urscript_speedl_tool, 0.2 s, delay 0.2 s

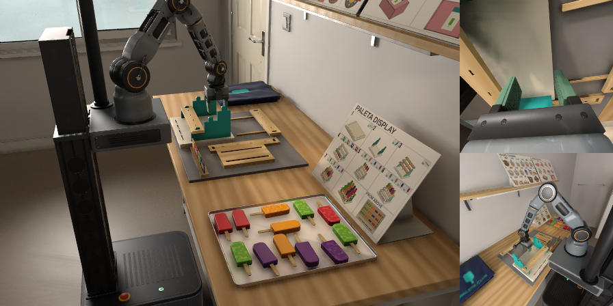R -64 664 1743, 0 100 0, 97 0 26, 61. Base. Camera 775, -1 45 89, 100 1 0

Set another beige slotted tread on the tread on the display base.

speedl(in_tool([-0.004, 0.224, 0.019, 0.03, 0.05, -0.05]), a=5)
rq_move(86)
set_base([0.000, 0.000, 0.00])
